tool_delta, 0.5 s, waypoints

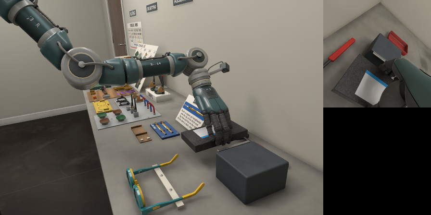R 138 309 587, -1 100 0, 35 1 -94, 84, tips 16 -1 125, 21 98 125, 4 98 125, -12 98 122, -28 95 107. Base. Camera 382, -3 35 94, 100 7 0

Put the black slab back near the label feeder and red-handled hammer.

R500501548499500500485t500546495i499468500m500488500r501492501l500500501 B500500500
